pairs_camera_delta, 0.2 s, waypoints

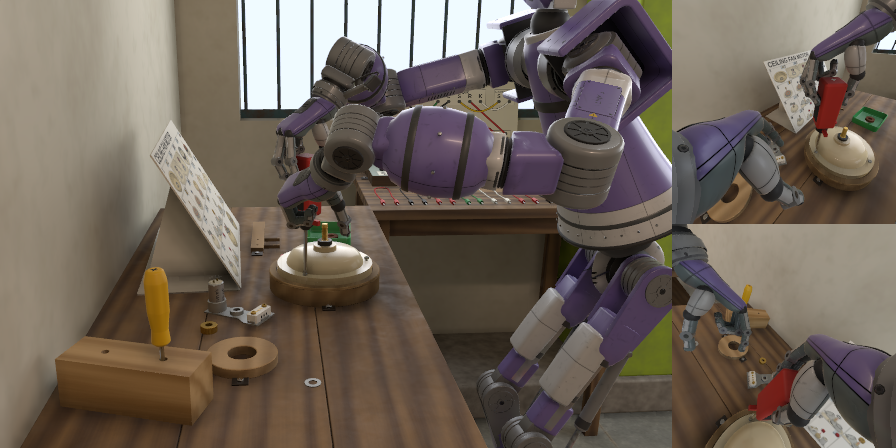R -56 -82 1213, 2 98 22, -88 12 -46, 36, tips 8 12 124, 27 59 125, 9 66 124, -10 44 55. L -27 2 1098, 20 70 68, 91 12 -39, 48, tips 15 -4 124, 15 -89 125, 6 -43 74, -10 -40 66. Base. Camera 509, 1 -96 -29

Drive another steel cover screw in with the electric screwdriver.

R: position x=-2 y=+6 z=+4 rotation rx=+0.1 ry=+1.3 rz=+0.5 grip=-15 thumb thumb_x=+20 thumb_y=+47 thumb_z=-15 index index_x=-6 index_y=-18 index_z=-8 middle middle_x=-3 middle_y=-18 middle_z=-8 ring ring_x=+0 ring_y=-1 ring_z=+0 | L: position x=-1 y=+1 z=+0 thumb thumb_x=+0 thumb_y=-1 thumb_z=+0 index index_x=+0 index_y=+1 index_z=+0 middle middle_x=+0 middle_y=+0 middle_z=+0 ring ring_x=+0 ring_y=+0 ring_z=+0 | base forward=+0 left=+0 turn_left=+0.0
